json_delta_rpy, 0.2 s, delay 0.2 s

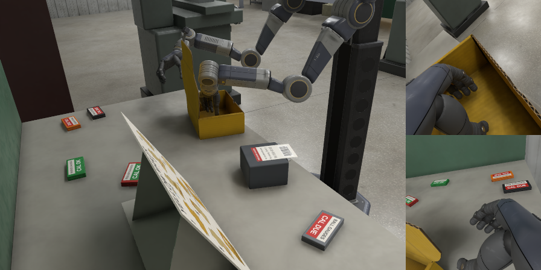R 632 -174 935, 0 77 -64, 100 2 3, 59, tips 15 10 124, 21 84 125, 4 84 125, -13 84 122, -28 86 110. L 502 10 825, -10 -2 -99, 13 99 -3, 53, tips 14 -14 124, 21 -81 125, 4 -81 125, -13 -82 121, -26 -81 111. Base. Camera 837 1224 1380, -20 -87 -46, -97 25 -6

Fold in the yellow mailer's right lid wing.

{"right": {"position": {"x": 4.3, "y": 12.3, "z": 0.4}, "rotation": {"roll": 1.3, "pitch": 0.0, "yaw": -2.1}, "grip": 0.63}, "left": {"position": {"x": -0.8, "y": -1.0, "z": -6.4}, "rotation": {"roll": 0.1, "pitch": 1.2, "yaw": -0.1}}}
